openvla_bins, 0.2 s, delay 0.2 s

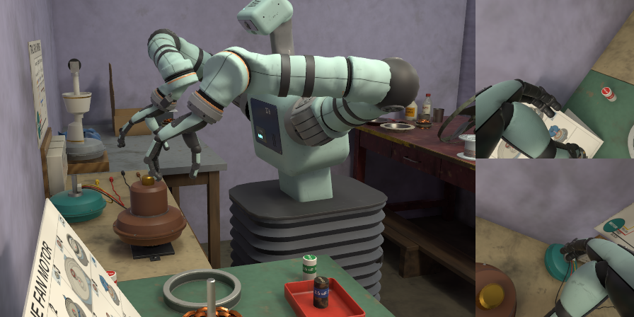R -233 -27 1272, 1 97 23, -96 -6 28, 81, tips 13 -23 97, 18 101 97, 3 101 98. L -110 26 908, 0 97 24, 100 -2 8, 47, tips 13 -9 104, 20 -69 105, 5 -69 105. Base. Camera 527, 0 -97 -24

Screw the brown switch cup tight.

121 115 145 128 118 126 255 128 128 128 128 128 128 128 128 128 128 128 128 128 128 128 150 128 128 128 128 128 128 128 128 128 128 128 128
